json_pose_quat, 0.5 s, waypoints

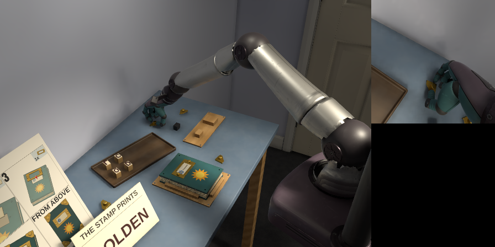R 777 -3 3, -3 5 -100, 99 12 -3, 11, tips 18 28 107, 17 65 108, 6 43 71, -10 41 62, -22 40 56. Base. Camera -198 748 887, 59 -55 -58, -68 -73 0
{"arm": {"position": [0.777, -0.003, 0.003], "rotation": [0.028, -0.663, -0.748, -0.006], "gripper": 0.011, "thumb": [0.018, 0.028, 0.107], "index": [0.017, 0.065, 0.108], "middle": [0.006, 0.043, 0.071], "ring": [-0.010, 0.041, 0.062], "little": [-0.022, 0.040, 0.056]}, "base": [0.000, 0.000, 0.000]}

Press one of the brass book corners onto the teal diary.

{"arm": {"position": [0.776, -0.004, 0.003], "rotation": [0.006, -0.825, -0.565, -0.003], "middle": [0.006, 0.044, 0.074], "ring": [-0.010, 0.041, 0.066], "little": [-0.021, 0.039, 0.059]}}
